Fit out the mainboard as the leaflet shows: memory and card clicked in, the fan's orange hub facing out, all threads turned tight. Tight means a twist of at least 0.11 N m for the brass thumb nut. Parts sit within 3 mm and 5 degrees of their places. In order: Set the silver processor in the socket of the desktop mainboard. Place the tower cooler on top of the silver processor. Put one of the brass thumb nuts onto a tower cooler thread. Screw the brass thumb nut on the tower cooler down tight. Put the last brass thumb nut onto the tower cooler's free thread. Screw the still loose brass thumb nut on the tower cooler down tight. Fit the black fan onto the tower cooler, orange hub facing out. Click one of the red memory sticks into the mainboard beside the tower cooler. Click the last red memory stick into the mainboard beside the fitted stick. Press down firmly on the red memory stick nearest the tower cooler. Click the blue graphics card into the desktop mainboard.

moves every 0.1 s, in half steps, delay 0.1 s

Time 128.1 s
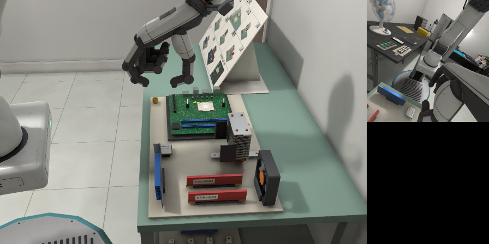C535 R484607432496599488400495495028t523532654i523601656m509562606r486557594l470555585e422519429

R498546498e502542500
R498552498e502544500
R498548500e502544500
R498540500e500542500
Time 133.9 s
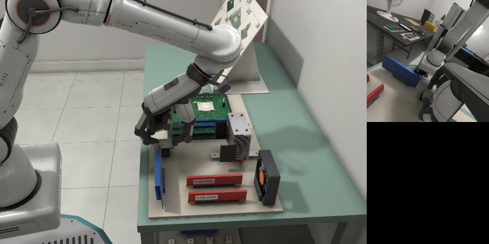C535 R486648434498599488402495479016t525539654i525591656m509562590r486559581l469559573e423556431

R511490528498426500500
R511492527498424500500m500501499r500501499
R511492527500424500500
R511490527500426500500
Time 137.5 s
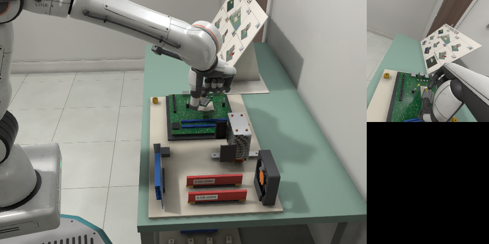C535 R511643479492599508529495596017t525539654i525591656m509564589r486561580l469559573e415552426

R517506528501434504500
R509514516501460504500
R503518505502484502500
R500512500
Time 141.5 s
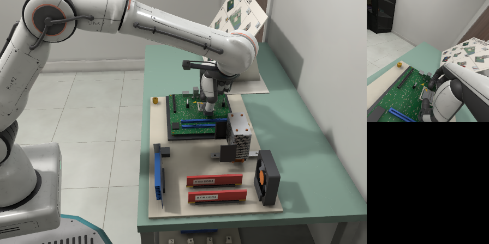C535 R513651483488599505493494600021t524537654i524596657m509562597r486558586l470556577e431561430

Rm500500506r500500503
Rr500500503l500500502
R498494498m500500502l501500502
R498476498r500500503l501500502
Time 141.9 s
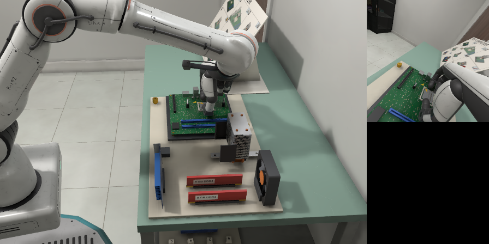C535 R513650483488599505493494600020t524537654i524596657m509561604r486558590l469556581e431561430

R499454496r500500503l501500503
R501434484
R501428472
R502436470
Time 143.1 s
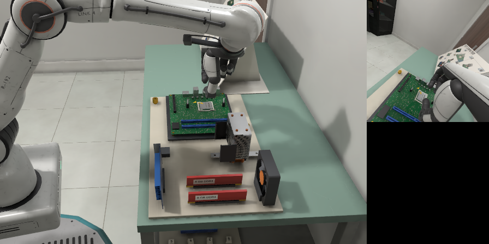C535 R514632476488599505493494600022t524536656i524598659m509561607r486558594l470556584e428559427

Rt500463521i504539520m498540561
Rt499459513i506540510m501575560
Rt498467503i508523501m502570535
Ri506511499m501546508
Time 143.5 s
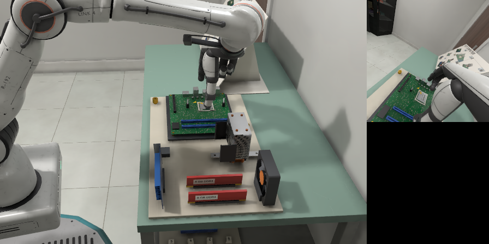C535 R514632476488599505493494600125t523491677i530645678m508629678r486558594l470556584e428559427

Rm501520500
hold
Ri501503499
hold
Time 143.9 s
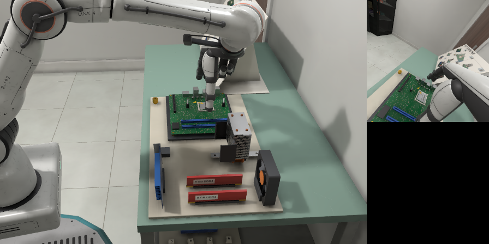C535 R514632476488599505493494600136t522485675i533645678m509649678r486558594l470556584e428559427

hold
R505486483500518498500t499506501i500499500m500498500
R511474463498538498500t499511501i500494500m500493500
R516464446499552496500t500515501i500490500m500488500
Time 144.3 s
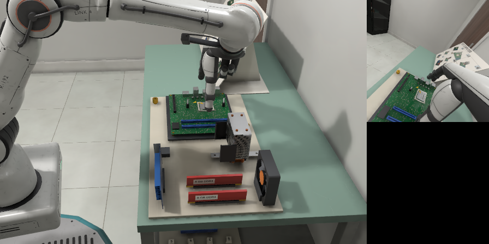C535 R515629473489599506507495600132t521491677i533642679m509646678r486558594l470556584e424556425

R519462439497562495500t500512500m500488500
R521462433497568495500t500511500i500491499m500488500
R521468431495570493500t500512500i500490500m500488500
R523478429495568493500t500513500i500489500m500488500
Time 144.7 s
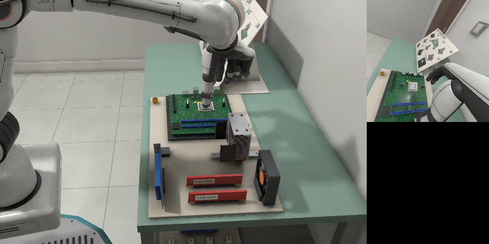C535 R520622459495600508553496585100t521508677i533629678m509630678r486558594l470556584e408549422

R523486431495566495500t500511500i501488500m500488500
R524492427492568497500t500510500i500489500m500488500
R524496425492568497500t500508500i500489500m500488500
R525498429492564497500t500500499i500499500m500499500
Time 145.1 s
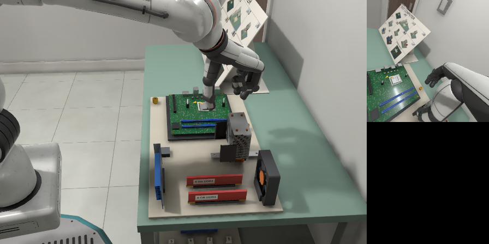C535 R526621444499600506587498549071t522521677i533614678m509614678r486558594l470556584e398546421

R525498431492562499500t500498500i500499500m500499500
R520496447492550499500t500502500i500496500m500497500
R513498464492534497500t500503500i500497500m500496500
R508498479494520497500t500501500m500499500
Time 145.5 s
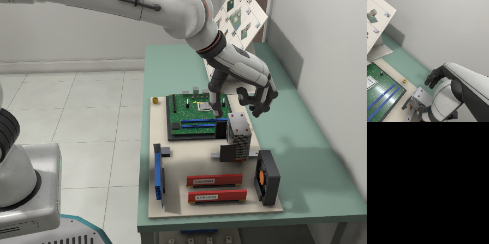C535 R531621432501600503599499513067t522522676i533611678m509611678r486558594l470556584e396546421

R502498488496510499500t500501500i500499500m500499500
R501498494496506499500t500505500i500496500m500497500r500500498l500500499
R501498496t500501500i500499500m500499500r500499500l500499500
R501498496498502500500i500499500
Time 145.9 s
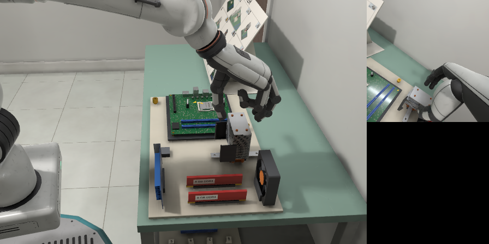C535 R532621430501600501600499508062t522525676i533608678m509609678r486557593l470555584e396546421

Ri500501500l500500501
R498498498500502500500
hold
Rl501500500
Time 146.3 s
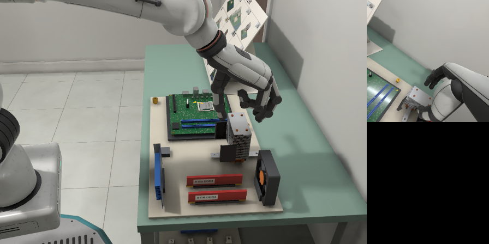C535 R532621430501600501600499506065t521524676i534609678m509610678r486557594l470555585e396546421

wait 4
R498520500
R498540502
R498550502500500502500
R498542500
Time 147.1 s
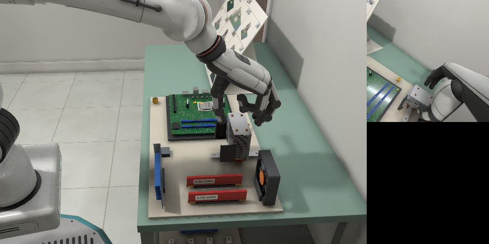C535 R532626430501600501600499506065t521524676i534609678m509610678r486557594l470555585e397546421

R498524500
R496506499
hold
Rt500503500i500497500m500497500
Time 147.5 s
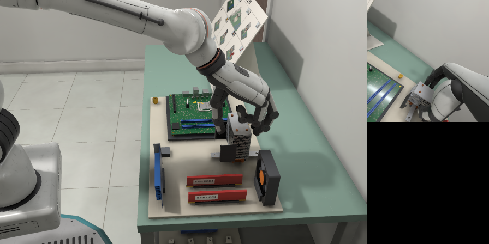C535 R531631430500600501600500506065t521524676i534609678m509610678r486557594l470555585e398546421

Rt500505500i500494500m500495500
Rm500495500
Rt500504500i500494500m500495500
Rt500504500i500494500m500495500
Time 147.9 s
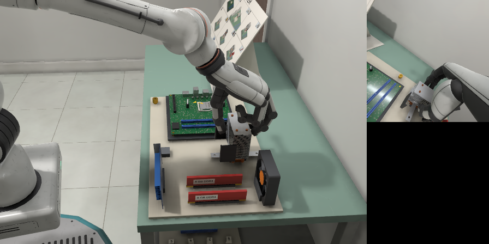C535 R531631430500600501600500506055t522528677i533603678m509604678r486557594l470555585e398546421

Ri500494500m500495500
Rt500504500i500494500m500495500
Rt500504500i500494500m500495500
Rt500504500i500500499m500495500
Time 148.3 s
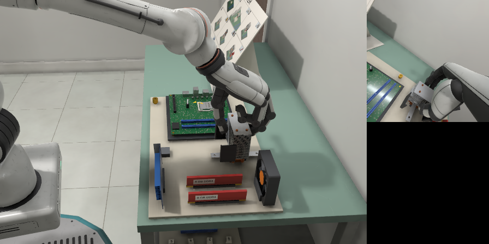C535 R531631430500600501600500506044t522532677i534596679m509598678r486557594l470555585e398546421

Rt499504500m500495500
Rt500501500i500497500m500499500
Rt501513497i499490499m500494497r500501498l500501498
Rt502527492i498484496m499487494r500500496l501500496
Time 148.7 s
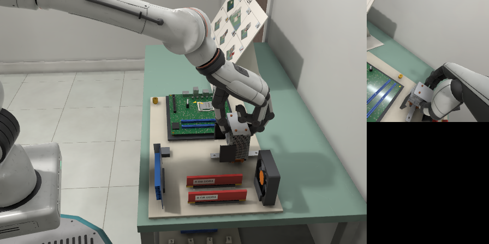C535 R531631430500600501600500506039t522535677i534595678m509595678r486557594l470555585e398546421

Rt503537488i498481494m499483493r500500496l501501496
Rr500500496l501501496
Ri498480494m499482493r500500496l501501496
Rr500500496
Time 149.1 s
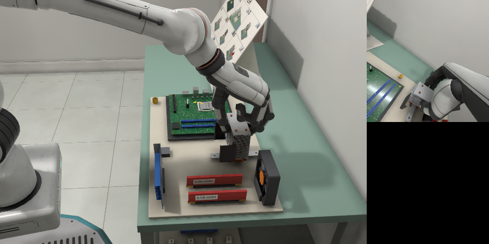C535 R531631430500600501600500506036t522537676i534593678m509594677r486557588l470557579e398546421

Rr500501496l500501497
Rr499501496l500500497
R498494500r499501496l500501497
R497478508
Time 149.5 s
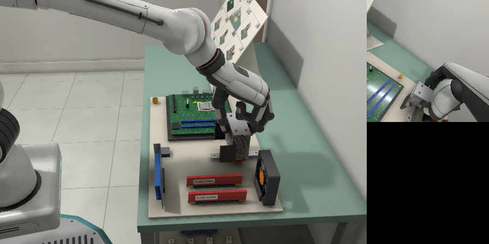C535 R531631430500600501600500506036t522537676i534593678m509594677r486557583l470557575e398546421

R492458521r500502498l500501498
R481454558
R469464592
R463472611t504536488i497481494m500483494r499502499l500501499
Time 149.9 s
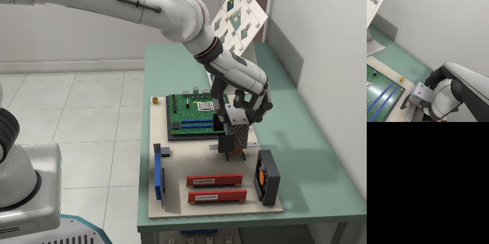C535 R529624439501600501600499506036t521536676i534593678m508594677r486559581l469559573e393546423

R463474613
R463474613
R463474611
R464474609
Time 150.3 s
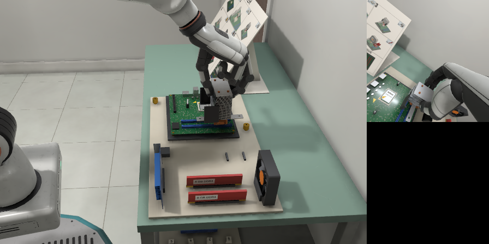C535 R521620463501600500600499506036t521537676i534593678m510594678r485561580l469560572e390545425

R465478599
R475490567
R489502528
R496508509
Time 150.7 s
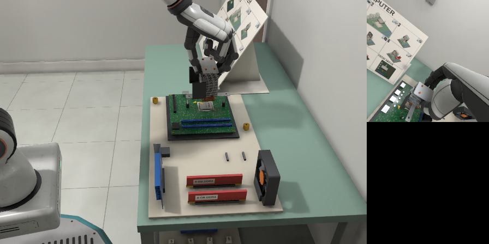C535 R515617481501600500600499506036t522537676i534593678m510594678r485561580l469560572e390545426

R497504504
R498500502
R498498502
hold
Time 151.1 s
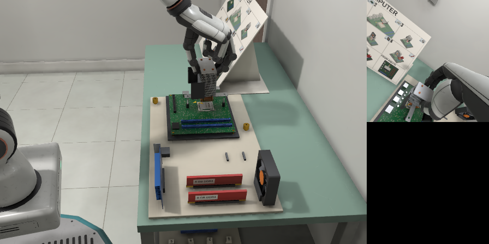C535 R514618482500600501600500506036t522537676i534593678m510594678r485561580l469560572e391545427

R498498500
hold
hold
hold
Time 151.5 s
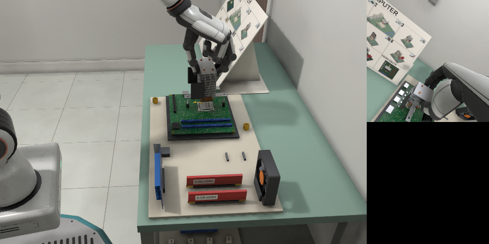C535 R514619483500600501600500506036t522537676i534593678m510594678r485561580l469560572e391545427

hold
hold
Rt505536488i497480494r500501499
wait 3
R500506500500502500500
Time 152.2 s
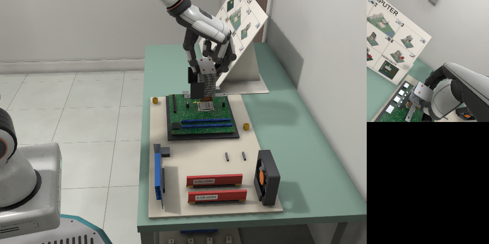C535 R514619483500600501600500506036t523537676i534593678m510594678r486561579l469560572e391545427

R500514498498506502500
R500518498
R500512498
R498514500
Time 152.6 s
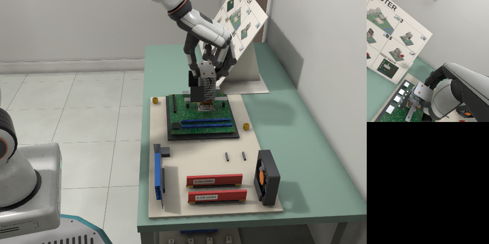C535 R515623483499600500600501504036t522537676i534593678m510594678r486561579l469560572e392546428

R498516500t503527492i498485496m499487495
Rt501509498i499495499m500495499
R498500498t500499500i500501500m500501500
Rt500499500i500501500m500501500
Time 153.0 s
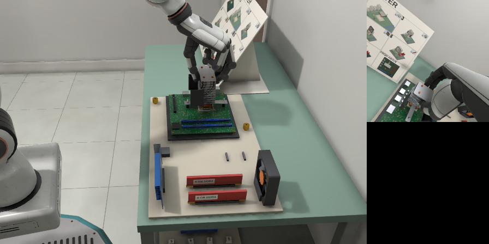C535 R515625483500600500600500504038t522535676i534594678m510595678r486561579l469560572e392546428

Rt500499500i500502500m500502500
Rt500499500i500502500m500502500
Rt500495500i500507500m500506500r500499502l500499502
Rt500493500i500508500m500508500
Rt500496500r500497508l501497507
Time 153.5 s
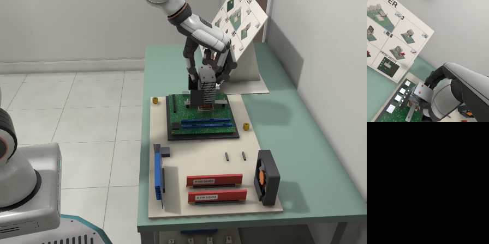C535 R515625483500600500600500503051t522530677i534602678m510602678r486560581l468559574e392546428

Rt499499500r500498505l502496506
Rm499500500r500496506l501498507
Rr500498505l501500505
hold
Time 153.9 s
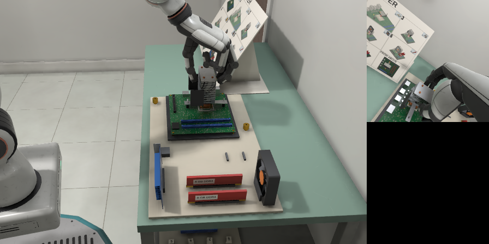C535 R515625483500600500600500503054t521529677i534604678m509604678r486556589l469555582e392546428

Rr500500503l501500503
R498496498r500501502
Rr500501502
hold
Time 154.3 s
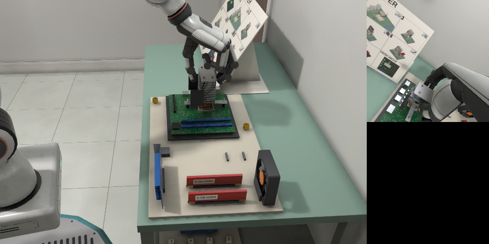C535 R515625483500600500600500503054t521529677i534604678m509604678r486557593l470555585e392546428

hold
R498472500
R498446500
R500436498
R498448498
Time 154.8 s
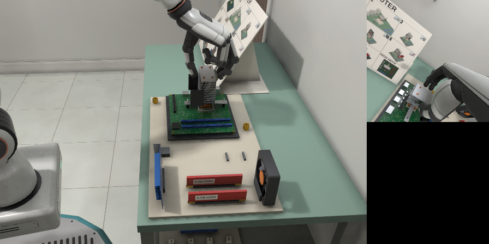C535 R514617483500600500600500504054t521529677i534604678m509604678r486557593l470555585e391546427

R498468498
hold
hold
hold
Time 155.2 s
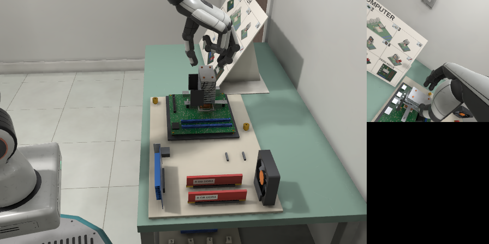C535 R514612483500600500600500503054t521529677i534604678m509604678r486557593l470555585e391546427

hold
Rt500499500i499502500m500499499
Rt500490502i497513502m499487492
Rt500474502i494528502m498464467
Rt501466500i491536498m499464447
Rt501468497i492528496m504477444
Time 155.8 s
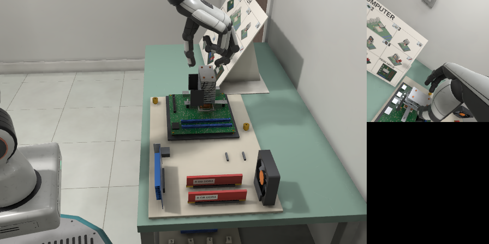C535 R514612483499600500600501503070t521510679i529627681m505575654r486557593l470555585e391546427

Rt500481496i494515496m502493468
Rm500499485
Rm500500494
Rt500499500
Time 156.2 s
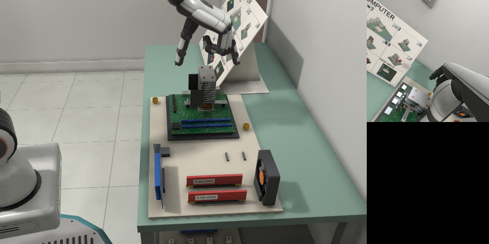C535 R514612483500600500600500504099t521485675i522649676m509562608r486557593l470555585e391546427

hold
hold
hold
R517498485502484500500t500509501i500496501
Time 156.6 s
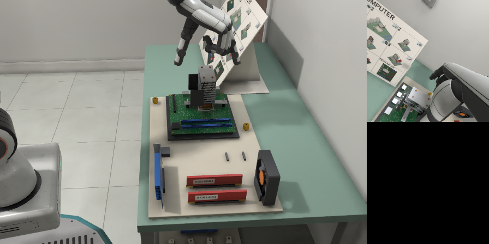C535 R514612483500600500600501504100t521484675i522649676m509562606r486557593l470555585e391546427

R536498472504468501500t500515502i500491502
R548498460506460501500t500516501i500487502
R550500458508458501500t500512500i500486501
R552502459508458501500t500511500i500489500
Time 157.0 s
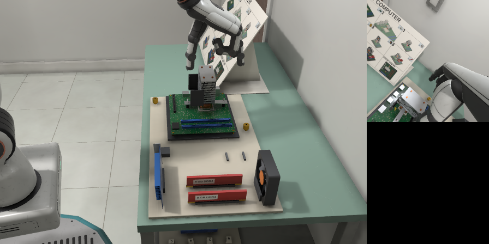C535 R522612477498600502596501527077t522501677i522636678m509562606r486557593l470555585e397546427

R552506459508456501500t499512500i499490500
R550514460508454501500t499513500i499490500
R547524464509450504500t500510500i500490500
R545536464509446504500t500509500i500490500
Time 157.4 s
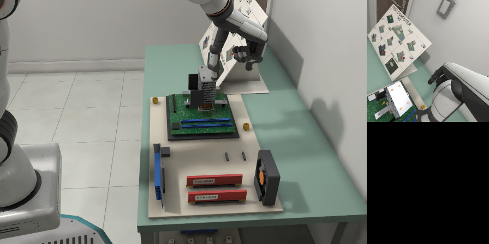C535 R533614470495600505581501559054t521516677i521621678m509562606r486557593l470555585e414551426

R540550469507446505500t500509500i500490500
R536562472507444507500t500509500i500489500
R531566477507448507500t500509500i500488500
R526564480505452507500t500509500i500487500
